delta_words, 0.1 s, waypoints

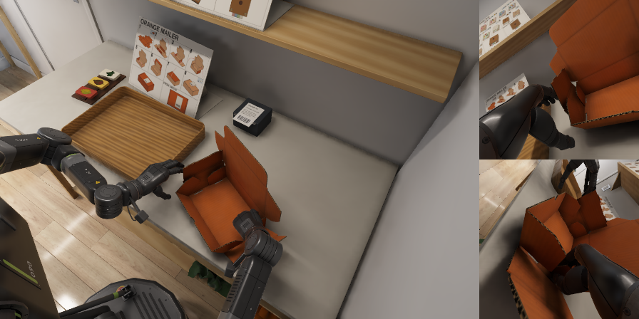R 38 873 407, 26 93 27, -60 -7 80, 0, tips 15 43 122, 19 55 125, 4 52 125, -12 50 121, -28 49 109. L -200 811 543, 41 84 36, -52 54 -66, 83, tips 15 2 125, 21 -96 125, 4 -96 125, -13 -97 122, -27 -97 106. Base. Camera 894, 1 78 62, 100 -1 0

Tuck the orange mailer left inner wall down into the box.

R left 1 down 22 near 4 tipnear 2 tipleft 1t504528485i501480491m501490495r500496498l500500500 L right 12 up 1 near 13 tipaway 1 ccw 1 close 1t500500500i500500500m500500500r500500500l500500500 B500500500
